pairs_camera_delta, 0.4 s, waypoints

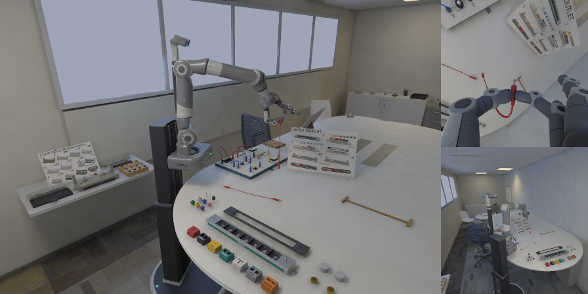R 338 -145 1491, 54 80 26, 83 -56 1, 4, tips 0 -16 159, 30 95 176, 0 11 161, -30 95 176. Base. Camera 798, -2 -94 -35

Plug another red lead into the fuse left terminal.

position x=-64 y=-87 z=+126 rotation rx=-13.3 ry=-14.2 rz=-2.6 grip=-4 thumb thumb_x=+0 thumb_y=+16 thumb_z=-11 index index_x=+0 index_y=+0 index_z=+0 middle middle_x=+0 middle_y=-25 middle_z=-17 ring ring_x=+0 ring_y=+0 ring_z=+0 | base forward=+0 left=+0 turn_left=+0.0
